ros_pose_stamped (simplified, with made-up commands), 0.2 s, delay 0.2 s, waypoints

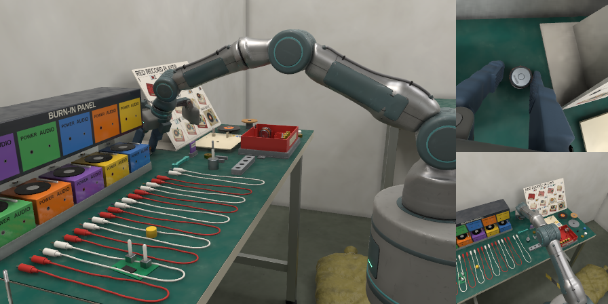R 861 -166 23, 44 -28 -85, -50 -86 3, 50. Base. Camera 272 995 382, 26 -92 -29, -96 -27 -1
pose: {position: {x: 0.8614, y: -0.1657, z: 0.0228}, orientation: {x: 0.930, y: -0.247, z: 0.260, w: 0.084}}
gripper: {position: 0.0502}
base: {forward: 0.0000, left: 0.0000, turn_left: 0.000}

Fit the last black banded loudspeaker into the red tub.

pose: {position: {x: 0.8617, y: -0.1651, z: 0.0237}, orientation: {x: 0.929, y: -0.251, z: 0.261, w: 0.083}}
gripper: {position: 0.0102}
